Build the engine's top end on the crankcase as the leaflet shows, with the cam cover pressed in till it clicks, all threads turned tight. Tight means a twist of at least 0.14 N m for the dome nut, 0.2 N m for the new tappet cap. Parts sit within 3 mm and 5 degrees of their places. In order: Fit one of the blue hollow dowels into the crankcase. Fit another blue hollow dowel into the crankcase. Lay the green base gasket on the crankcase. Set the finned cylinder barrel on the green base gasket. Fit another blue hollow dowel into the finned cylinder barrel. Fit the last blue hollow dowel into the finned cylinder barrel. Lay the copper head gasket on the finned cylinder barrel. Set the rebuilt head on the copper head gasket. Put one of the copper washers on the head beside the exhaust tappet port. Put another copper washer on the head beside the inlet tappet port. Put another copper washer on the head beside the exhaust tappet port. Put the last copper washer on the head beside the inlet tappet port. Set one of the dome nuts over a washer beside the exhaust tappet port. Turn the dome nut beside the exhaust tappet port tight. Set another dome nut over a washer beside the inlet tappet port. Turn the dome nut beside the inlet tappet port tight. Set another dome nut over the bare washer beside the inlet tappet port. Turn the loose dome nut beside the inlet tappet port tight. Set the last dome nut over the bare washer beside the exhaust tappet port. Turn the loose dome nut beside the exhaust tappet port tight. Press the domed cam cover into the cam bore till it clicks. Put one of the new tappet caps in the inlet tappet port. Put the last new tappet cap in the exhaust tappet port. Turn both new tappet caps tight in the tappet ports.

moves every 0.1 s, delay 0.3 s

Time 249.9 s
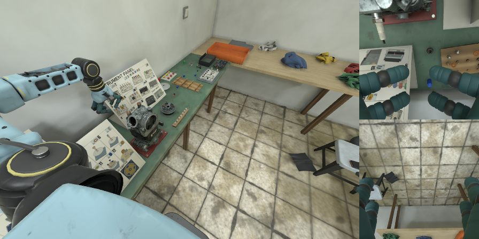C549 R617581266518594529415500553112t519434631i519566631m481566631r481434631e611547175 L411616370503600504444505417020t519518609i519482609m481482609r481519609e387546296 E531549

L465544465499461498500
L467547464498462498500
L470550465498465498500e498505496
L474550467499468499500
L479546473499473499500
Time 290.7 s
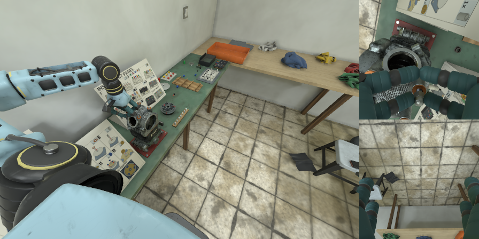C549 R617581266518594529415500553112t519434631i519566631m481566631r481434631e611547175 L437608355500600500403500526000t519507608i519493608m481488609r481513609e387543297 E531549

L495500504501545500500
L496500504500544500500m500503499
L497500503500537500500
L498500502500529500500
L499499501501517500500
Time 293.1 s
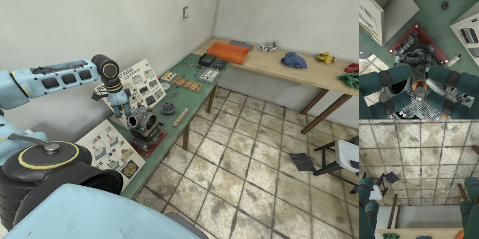C549 R617581266518594529415500553112t519434631i519566631m481566631r481434631e611547176 L436609359500600500472500596018t518517609i519483609m481482609r481517609e388544300 E531549

L485500495m500503499
L492500489
L500500483
L508500487
L511499495m500499500
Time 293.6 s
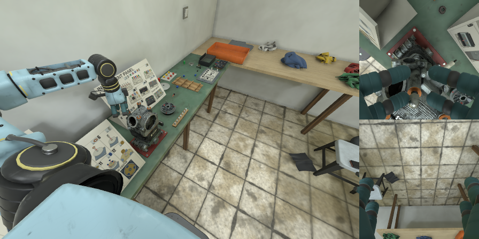C549 R617581266518594529415500553112t519434631i519566631m481566631r481434631e611548176 L432609359500600500472500596018t518517609i519483609m481481610r481517609e387543298 E531549

L514499501m500499500
L515500503
L510500509r500497498
L501499514
L493499510r500497498
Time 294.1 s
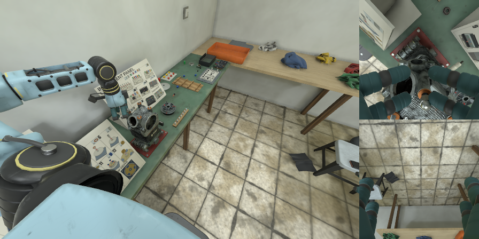C549 R617581266518594529415500553112t519434631i519566631m481566631r481434631e611547176 L434609356500600500471500596018t518517609i519483609m481483609r481520611e388543297 E531549

L488500502r500499500
L486500497
L485500495m500502500
L492500489m500503499
L500500483
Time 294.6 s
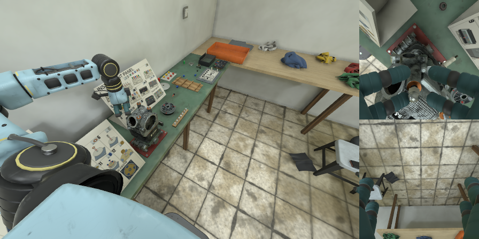C549 R617581266518594529415500553112t519434631i519566631m481566631r481434631e611548175 L434609360500600500472500596018t518517609i519483609m481481610r481516609e388544299 E531549

L508500487
L511499495m500499500
L514499501m500499500
L515500503r500499499
L510500509r500497498
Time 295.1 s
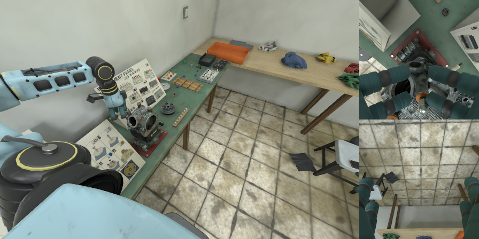C549 R617581266518594529415500553112t519434631i519566631m481566631r481434631e611547176 L433609355500600500472500596018t518517609i519483609m481484609r481517610e387542296 E531549

L502499514
L493498510
L488499502
L486500497
L485500495m500502500
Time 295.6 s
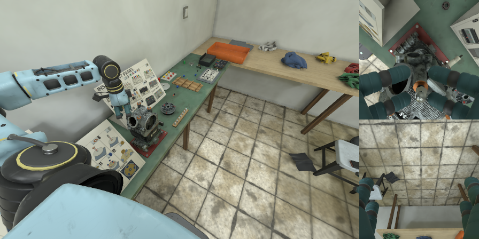C549 R617581266518594529415500553112t519434631i519566631m481566631r481434631e611547175 L436609359500600500472500596018t518517609i519483609m481483609r481518609e388545300 E531549

L492500489
L500500483m500503499
L508500487m500501500
L511499495
L514499501
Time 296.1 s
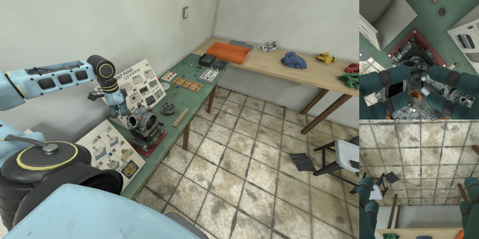C549 R617581266518594529415500553112t519434631i519566631m481566631r481434631e611547176 L431609358500600500472500596018t518517609i519483609m481482609r481517609e387543297 E531549

L515500503r500499500
L510500509r500497499
L502499514r500496499
L493499510r500497499
L488499502r500499500
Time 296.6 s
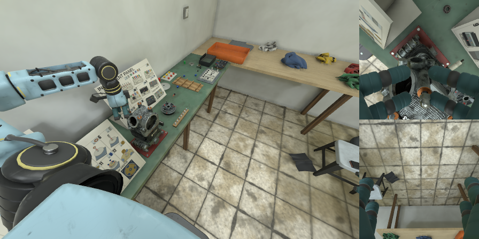C549 R617581266518594529415500553112t519434631i519566631m481566631r481434631e612547175 L436609356500600500471500596018t518517609i519483609m481483609r481520610e388543298 E531549

L485500497
L485500496m500501499
L492500489
L500500483m500502498
L508500487m500501499
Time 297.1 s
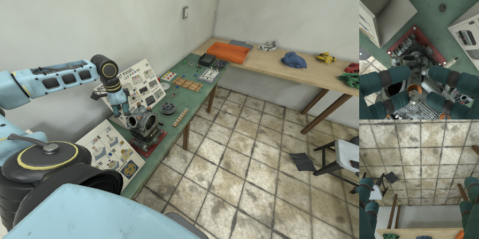C549 R617581266518594529415500553112t519434631i519566631m481566631r481434631e611548176 L433609360500600500472500596018t518517609i519483609m481481610r481517609e388544299 E531549

L511499495
L514499501
L515500503r500499499
L510500509r500497498
L502499514
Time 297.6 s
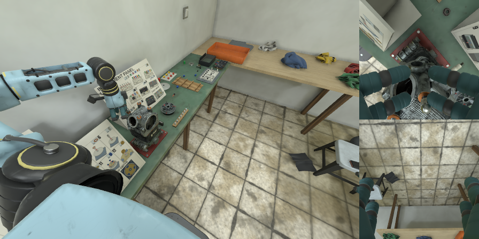C549 R617581266518594529415500553112t519434631i519566631m481566631r481434631e611547176 L433609356500600500471500596018t518517609i519483609m481483609r481518610e387542296 E531549

L493499510r500497498
L488499502r500499500
L485500497
L485499496
L492500489
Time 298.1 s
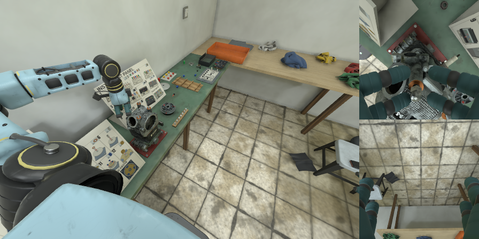C549 R617581266518594529415500553112t519434631i519566631m481566631r481434631e610548175 L435609360500600500472500596018t518517609i519483609m481483609r481517609e388545300 E531549

L500500483
L508500486m500501500
L511499495
L514499501
L515500503
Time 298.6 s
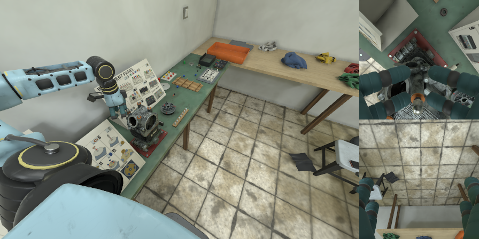C549 R617581266518594529415500553112t519434631i519566631m481566631r481434631e611547175 L432610357500600500472500596018t518517609i519483609m481483609r481517609e387541296 E531549

L510500509
L502499514r500496498
L493499510r500497498
L488500502r500499499
L485500497
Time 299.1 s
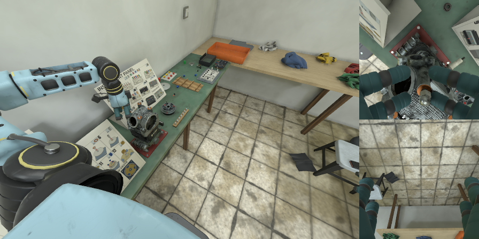C549 R617581266518594529415500553112t519434631i519566631m481566631r481434631e611547175 L436610358500600500472500596018t518517609i519483609m481483609r481518610e389544300 E531549

L484500496
L490500494
L497500491m500502499
hold
L501499495
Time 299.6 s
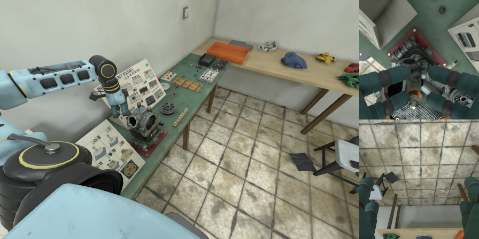C549 R617581266518594529415500553112t519434631i519566631m481566631r481434631e611548176 L432610359500600500472500596018t518517609i519483609m481481610r481517609e388543298 E531549

L501499497
Le500504501
hold
hold
hold
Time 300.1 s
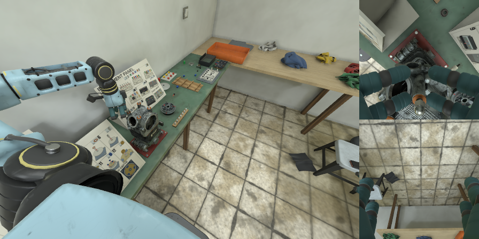C549 R617581266518594529415500553112t519434631i519566631m481566631r481434631e611547176 L431610357500600500472500596018t518517609i519483609m481483609r481517609e387541296 E531549

L501500495
L503499492
L506499494500499499500
L510499500
L513500503
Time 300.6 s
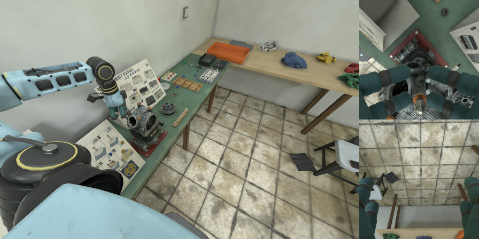C549 R617581266518594529415500553112t519434631i519566631m481566631r481434631e611547175 L432610357500600500472500596018t518517609i519483609m481483609r481517609e387542296 E531549

L515500504r500499500
L510500509
L502499514r500497499
L493499510
L487499502
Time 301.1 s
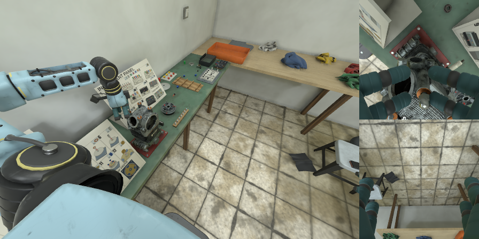C549 R617581266518594529415500553112t519434631i519566631m481566631r481434631e611547175 L436610357501600500471501596018t518517609i519483609m481483609r481519610e388543298 E531549

L485500497
L484500495
L490500489
L499500484
L508500487
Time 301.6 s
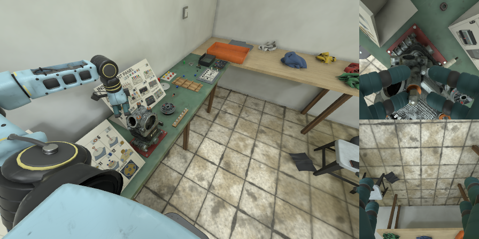C549 R617581266518594529415500553112t519434631i519566631m481566631r481434631e610548176 L433610360501600500471501596018t518517609i519483609m481481610r481517609e387544299 E531549

L512500495
L514499501
L515500503500501500500r500499500
L509500509r500498499
L501499514r500497499
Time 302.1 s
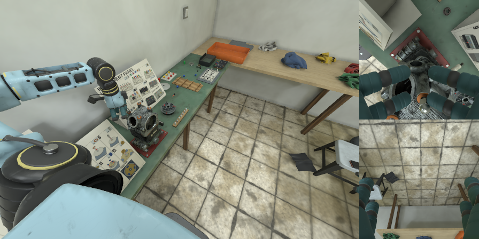C549 R617581266518594529415500553112t519434631i519566631m481566631r481434631e611547176 L433610356500600500471500596018t518517609i519483609m481483609r481518609e387542296 E531549

L493499510r500498499
L488499502
L485500497
L484500495
L490501489
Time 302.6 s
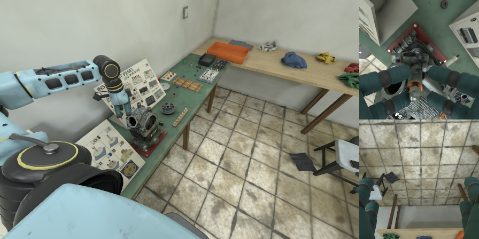C549 R617581266518594529415500553112t519434631i519566631m481566631r481434631e610548175 L435610360500600500471500596018t518517609i519483609m481483609r481517609e388545300 E531549

L499500484
L508500487
L512499496
L514499501
L515499503
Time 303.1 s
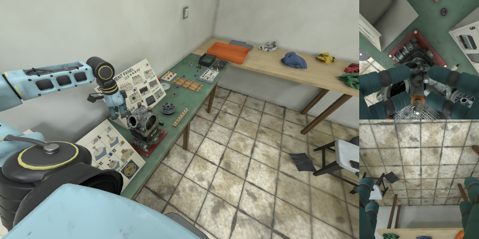C549 R617581266518594529415500553112t519434631i519566631m481566631r481434631e611547175 L432610357500600500471500596018t518517609i519483609m481483609r481517609e387542296 E531549

L509500509
L501500514
L493499510
L488499502
L485499497
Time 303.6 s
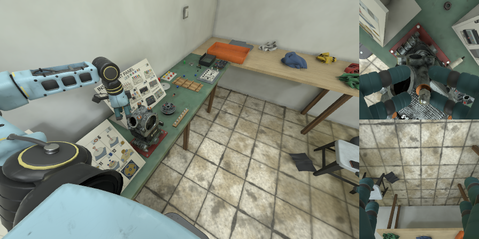C549 R617581266518594529415500553112t519434631i519566631m481566631r481434631e611547175 L437610357500600500471500596018t518517609i519483609m481483609r481518610e388544299 E531549

L484500496
L490500489
L499501483
L508500487
L512499496
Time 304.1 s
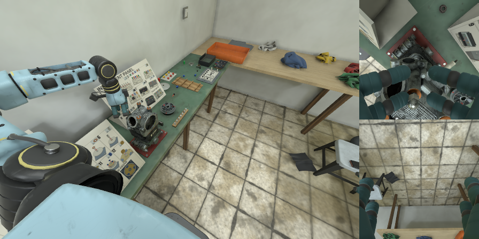C549 R617581266518594529415500553112t519434631i519566631m481566631r481434631e610548176 L432610360500600500472500596018t518517609i519483609m481481610r481517609e387543298 E531549

L514499501
L514500503
L509500508
L501499514
L493499510
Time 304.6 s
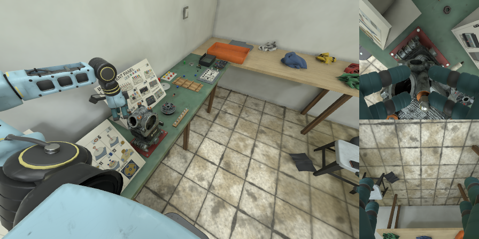C549 R617581266518594529415500553112t519434631i519566631m481566631r481434631e611547176 L435610356500600500471500596018t518517609i519483609m481483609r481519610e388542297 E531549

L488499502
L485500497
L484500496
L491500490
L500500483
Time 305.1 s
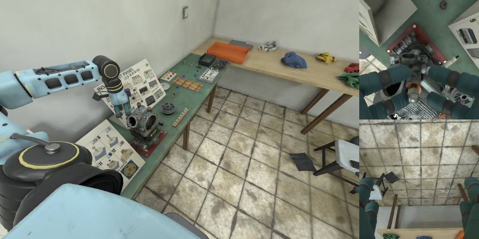C549 R617581266518594529415500553112t519434631i519566631m481566631r481434631e610548175 L435610360501600500472500596018t518517609i519483609m481482610r481517609e388544300 E531549

L508500487
L511499495
L513499501
L515500503
L509500509
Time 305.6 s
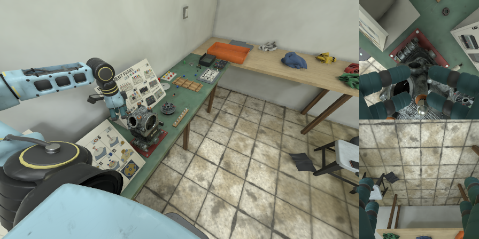C549 R617581266518594529415500553112t519434631i519566631m481566631r481434631e611547175 L433610356500600500471500596018t518517609i519483609m481483609r481517609e387541295 E531549

L501499514
L493498510
L489499502
L486500497
L484500496
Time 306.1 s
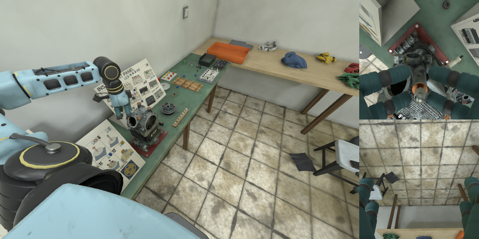C549 R617581266518594529415500553112t519434631i519566631m481566631r481434631e611548175 L436610360500600500471500596018t518517609i519483609m481483609r481517609e388544300 E531549

L490500490
L499500484e495496488
L508499487
L512499495
L514499501
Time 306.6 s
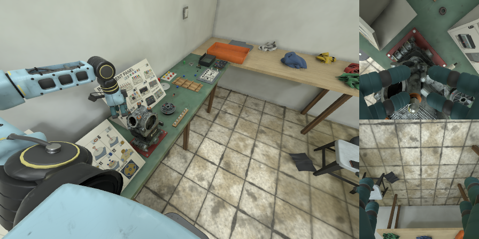C549 R617581266518594529415500553112t519434631i519566631m481566631r481434631e611548176 L431610359500600500472500596018t518517609i519483609m481482610r481517609e387542297 E531549

L515500502
L510500504
L504499506
L500499505r500497499
Lr500499500
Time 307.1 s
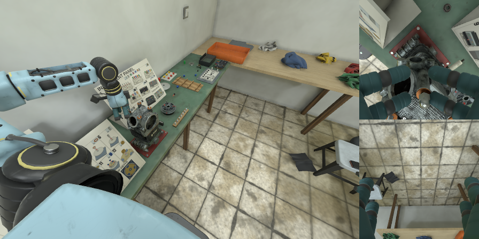C549 R617581266518594529415500553112t519434631i519566631m481566631r481434631e611547175 L436610357501600500471500596018t518517609i519483609m481483609r481519610e388543298 E531549

hold
hold
Lr500501500
L499499500
L498498503
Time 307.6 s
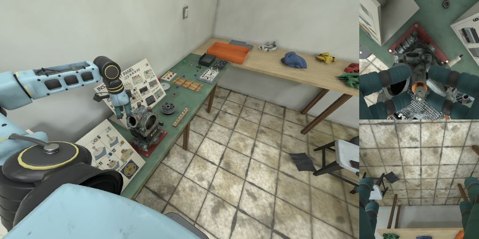C549 R617581266518594529415500553112t519434631i519566631m481566631r481434631e611547176 L437610359500600500472500596018t518517609i519483609m481483609r481516609e388544300 E531549

L496497507
L493497504
L490498498
L486499496
L484500495
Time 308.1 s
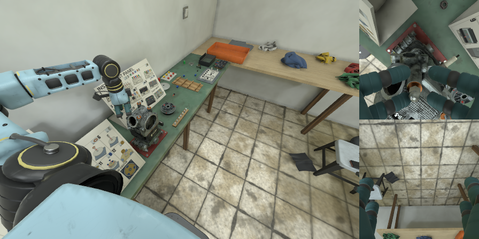C549 R617581266518594529415500553112t519434631i519566631m481566631r481434631e611547176 L436609360501600500471500596018t518517609i519483609m481483609r481517609e389545300 E531549

L490500489
L499500483m500503498
L508500487m500502499
L512500496m500501500
L514500501m500500501
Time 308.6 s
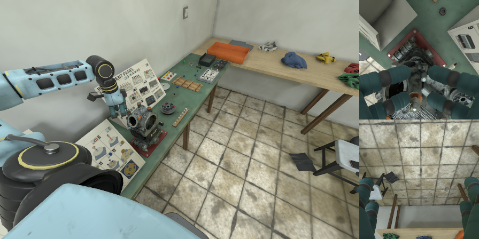C549 R617581266518594529415500553112t519434631i519566631m481566631r481434631e611547176 L432609357500600500471500596018t518517609i519483609m481483609r481517609e387541296 E531549

L514500503
L508500508m500499500r500497499
L501499514
L493499510
L488499502
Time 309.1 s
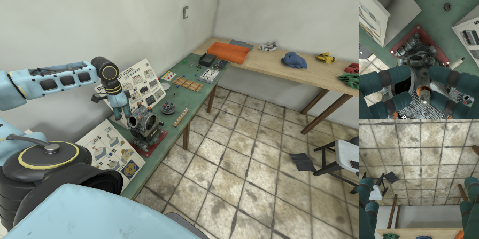C549 R617581266518594529415500553112t519434631i519566631m481566631r481434631e611547175 L436610357501600500471500596018t518517609i519483609m481483609r481520610e388543298 E531549

L485500497
L484500496
L492500490m500503499
L500500483
L508500486
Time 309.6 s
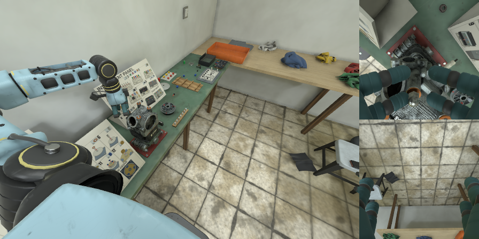C549 R617581266518594529415500553112t519434631i519566631m481566631r481434631e611547176 L433609360500600500472500596018t518517609i519483609m481481610r481517609e388543299 E531549

L511499495
L514499501
L515500503
L509500509m500499500
L501499514
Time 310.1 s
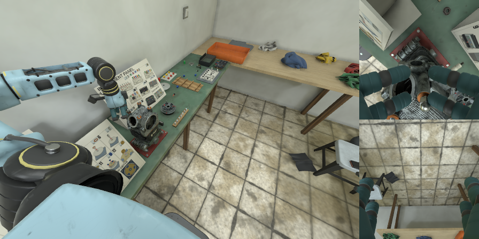C549 R617581266518594529415500553112t519434631i519566631m481566631r481434631e611547176 L434609356500600500471500596018t518517609i519483609m481483609r481519610e387541296 E531549

L493499510
L488499502
L485500497
L485500496m500502500
L492500490m500503499
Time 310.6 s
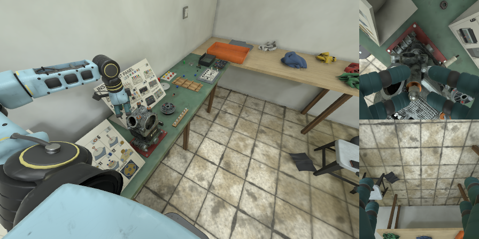C549 R617581266518594529415500553112t519434631i519566631m481566631r481434631e610547175 L435610360501600500472500596018t518517609i519483609m481482609r481517609e388544300 E531549

L500500483m500503499
L508500486
L511499495
L514499501
L515499503m500499500r500499499
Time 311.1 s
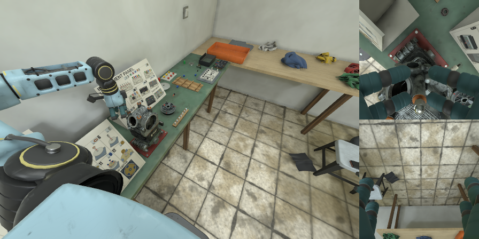C549 R617581266518594529415500553112t519434631i519566631m481566631r481434631e611547175 L432610356500600500472500596018t518517609i519483609m481483609r481517609e387541296 E531549

L510500509
L501499514r500497498
L493499510
L488499502r500499500
L485500497
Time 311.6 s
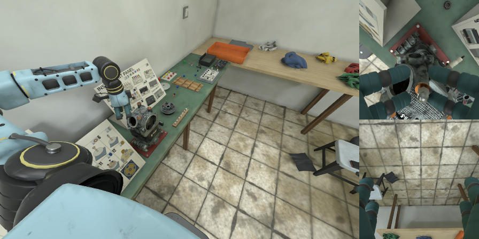C549 R617581266518594529415500553112t519434631i519566631m481566631r481434631e611547175 L437610358500600500471500596018t518517609i519483609m481483609r481518609e388543299 E531549

L485499496m500502500
L492500490m500503499
L500500483
L508500487
L511499495
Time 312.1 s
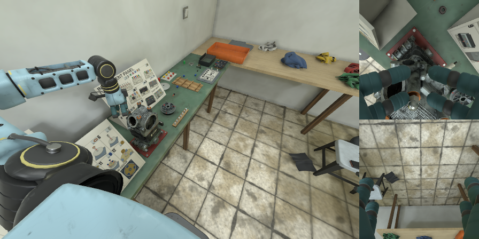C549 R617581266518594529415500553112t519434631i519566631m481566631r481434631e611547176 L432610359500600500472500596018t518517609i519483609m481481610r481517609e388542298 E531549

L513499501
L515499503
L509500509
L501499514r500497498
L493499510
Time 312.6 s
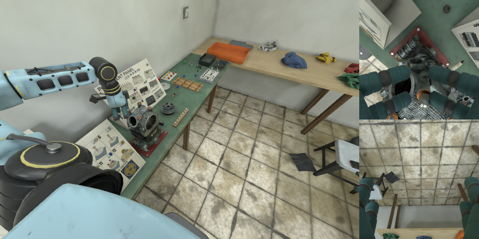C549 R617581266518594529415500553112t519434631i519566631m481566631r481434631e611547176 L435610356501600500471500596018t518517609i519483609m481483609r481520610e388541297 E531549

L488499502r500499500
L485500497
L484500496
L491500489
L499500483
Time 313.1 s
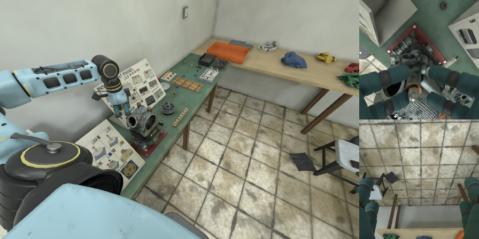C549 R617581266518594529415500553112t519434631i519566631m481566631r481434631e610547176 L434610360500600500472500596018t518517609i519483609m481481610r481517609e388543300 E531549

L507500487
L512499495
L514499501
L515500503r500499499
L509500509
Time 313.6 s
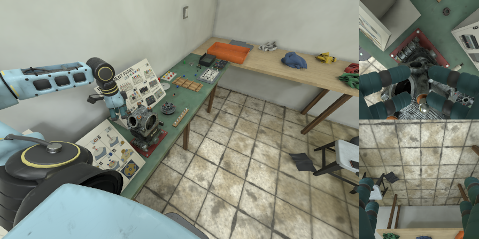C549 R617581266518594529415500553112t519434631i519566631m481566631r481434631e611547176 L433610356500600500471500596018t518517609i519483609m481483609r481518610e387540296 E531549

L501499514r500497498
L492499510
L488499502
L485499497
L484500497m500501499
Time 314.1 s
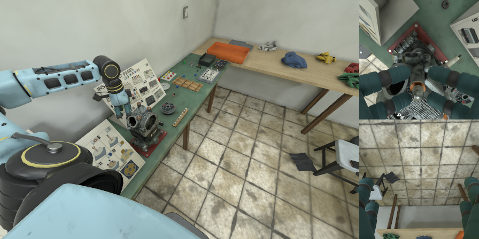C549 R617581266518594529415500553112t519434631i519566631m481566631r481434631e611547175 L436610360500600500471500596018t518517609i519483609m481483609r481517609e388543300 E531549

L490500494m500502499
L497500492m500503499
L501500492m500502499
Lm500501500
hold
